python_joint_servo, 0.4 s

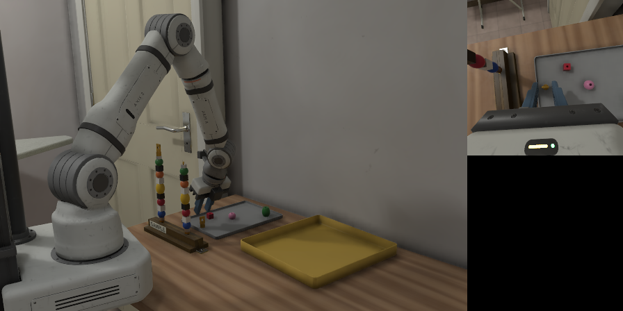R joints -23 39 119 67 32 45, 462 291 66, -7 49 -87, 99 14 -1, 27. Torso joints 511. Base. Camera -159 -1109 614, 45 86 -24, 88 -47 -3
arm.servo_j([-0.408, 0.682, 2.072, 1.162, 0.555, 0.780])
arm.gripper.move(0.027)
torso.move(0.511)
base.move(0.000, 0.000, 0.000)

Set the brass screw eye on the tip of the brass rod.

arm.servo_j([-0.412, 0.736, 2.065, 1.235, 0.537, 0.698])
